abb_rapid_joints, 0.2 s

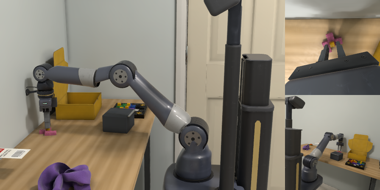R joints 4 55 30 0 94 -21, 679 -45 39, 0 1 -100, 28 -96 -1, 27. Torso joints 280. Base. Camera 75 1483 585, 12 -96 -26, -99 -13 -1
MoveAbsJ [4.3,55.3,30.5,0.3,94.2,-20.8], vmax, fine, tool0;
g_MoveTo 26.5;
Set_torso [280.4];
Set_base [0.0,0.0,0.0];

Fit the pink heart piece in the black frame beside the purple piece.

MoveAbsJ [4.4,55.3,32.0,0.3,92.6,-20.7], vmax, fine, tool0;
g_MoveTo 24.7;
Set_base [0.2,-0.1,0.0];
